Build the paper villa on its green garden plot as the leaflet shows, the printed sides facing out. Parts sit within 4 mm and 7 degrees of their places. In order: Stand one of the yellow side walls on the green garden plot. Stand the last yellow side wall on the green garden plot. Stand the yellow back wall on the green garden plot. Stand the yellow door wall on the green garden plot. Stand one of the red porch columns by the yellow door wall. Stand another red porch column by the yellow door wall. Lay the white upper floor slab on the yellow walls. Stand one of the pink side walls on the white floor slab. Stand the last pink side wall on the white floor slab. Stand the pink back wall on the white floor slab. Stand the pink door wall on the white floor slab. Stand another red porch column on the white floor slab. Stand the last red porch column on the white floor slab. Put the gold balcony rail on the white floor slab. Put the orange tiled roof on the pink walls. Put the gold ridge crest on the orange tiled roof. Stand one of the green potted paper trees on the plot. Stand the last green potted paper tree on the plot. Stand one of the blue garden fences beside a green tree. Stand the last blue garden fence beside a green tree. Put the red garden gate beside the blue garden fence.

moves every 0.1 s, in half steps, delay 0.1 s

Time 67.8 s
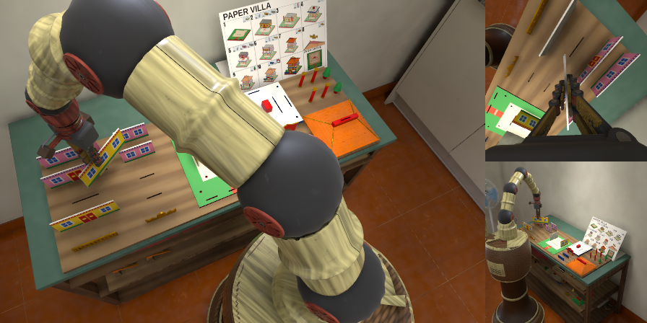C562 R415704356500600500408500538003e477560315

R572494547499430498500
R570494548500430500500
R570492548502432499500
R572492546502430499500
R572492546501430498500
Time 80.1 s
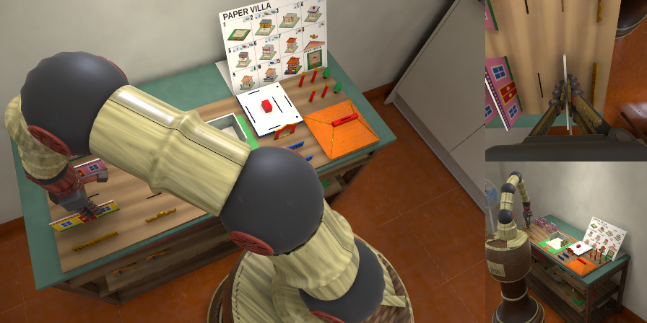C562 R409727327500600499542499409003e466572304

R524444510
R549444525
R575452541
R594464551
R602472555
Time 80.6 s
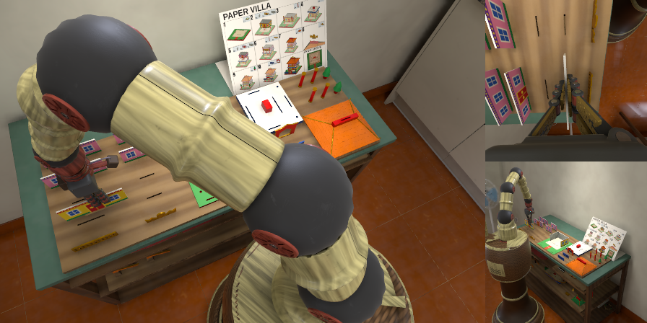C562 R419715333499600499542500409003e475561305

R606480554
R604480555
R606480554
R606478556
R606480556
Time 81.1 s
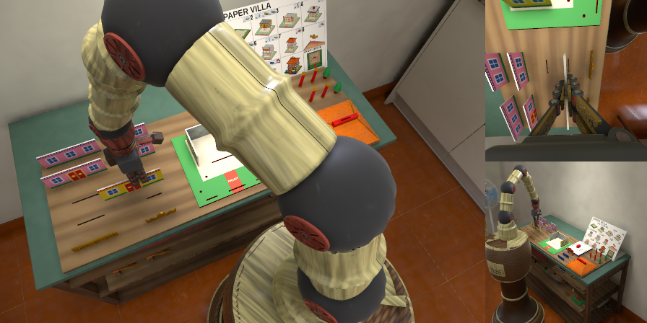C562 R445710347499600499542499409003e490552312

R604480557
R606480556
R606478556
R606480556
R604480557
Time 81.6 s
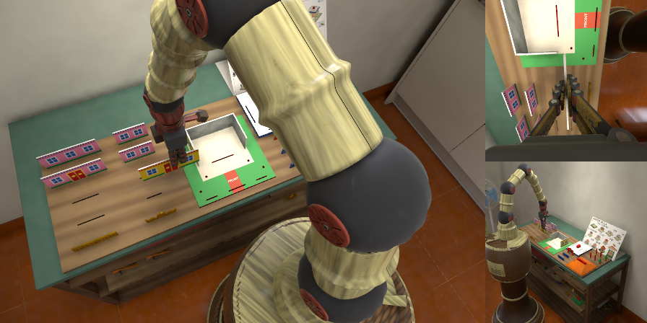C562 R471705361499600499542499409003e506546319

R604480557
R604480557
R604484555
R596492551
R579510541
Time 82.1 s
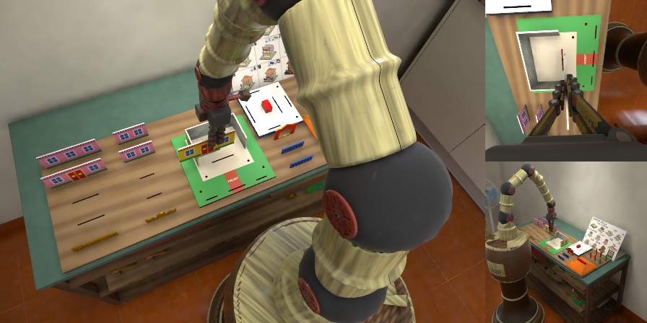C562 R497701376498600499542499409003e521543324

R557530529
R530556516
R507572510
R497576503
R497566503
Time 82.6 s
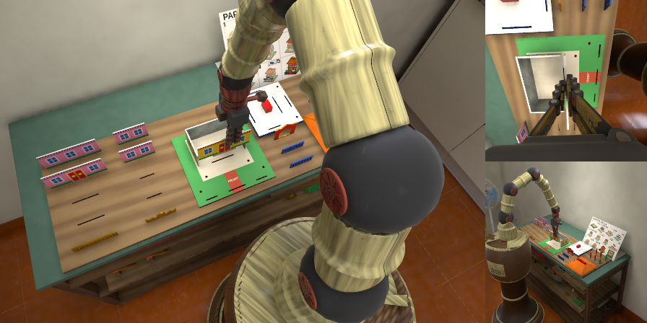C562 R506711382499600498542499409003e525550334

R500546500
R500528500
R499512498
hold
hold
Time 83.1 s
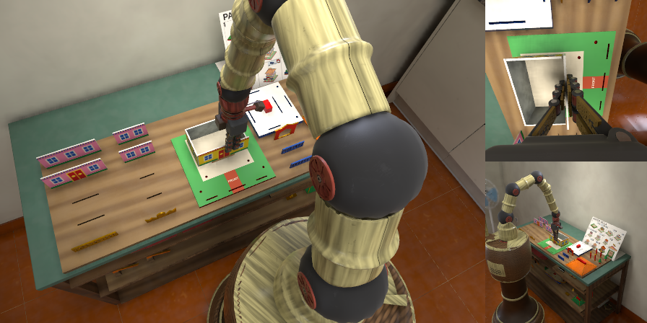C562 R506722382499600499542499409003e523558340

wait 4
R498496494
hold
hold
hold
R500500500
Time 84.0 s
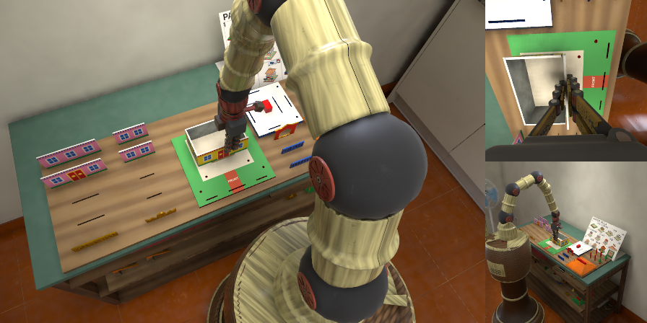C562 R506722382499600499542499409003e522558340

R499502502
R499502502
R498502501
R499504498
R501506496
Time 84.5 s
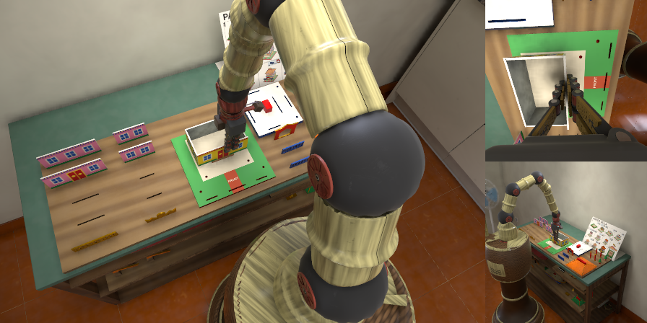C562 R505724383499600499542499409003e522559341

R501506496
R501508496
R499508498
R501506498
R501502498
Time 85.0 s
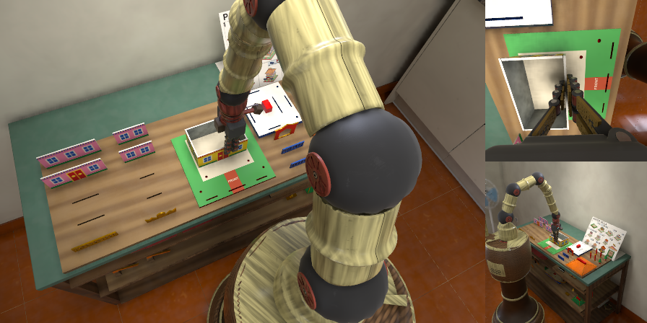C562 R505726383500600499542499409003e521561342

hold
hold
R499500498500500500516
hold
hold
hold
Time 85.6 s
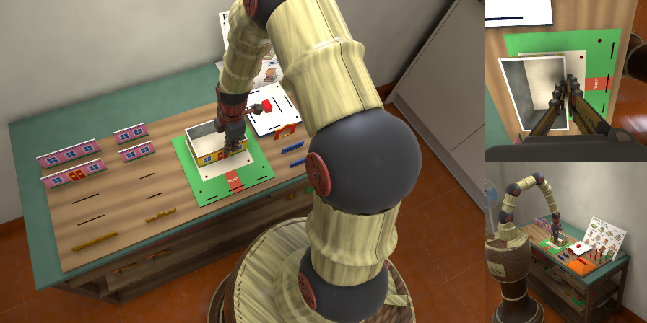C562 R505726383500600499542499409004e521562342

hold
hold
hold
hold
R501496498
hold
